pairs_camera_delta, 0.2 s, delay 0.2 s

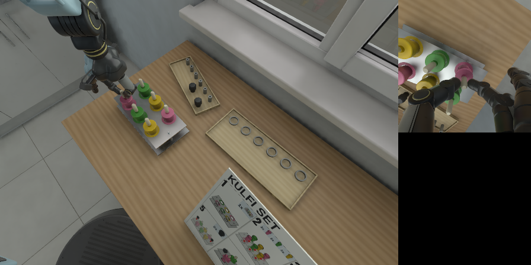R -269 -143 693, 1 41 91, -91 -38 18, 12, tips 0 -20 176, 30 95 177, 0 16 177, -30 96 176. Base. Camera 689, -2 -44 -90

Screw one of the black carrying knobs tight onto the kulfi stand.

position x=+12 y=-25 z=-40 rotation rx=+0.1 ry=+0.7 rz=+1.2 grip=+32 thumb thumb_x=+0 thumb_y=-16 thumb_z=+0 index index_x=+0 index_y=+24 index_z=-15 middle middle_x=+0 middle_y=+17 middle_z=+0 ring ring_x=+0 ring_y=+24 ring_z=-15 | base forward=+0 left=+0 turn_left=+0.0
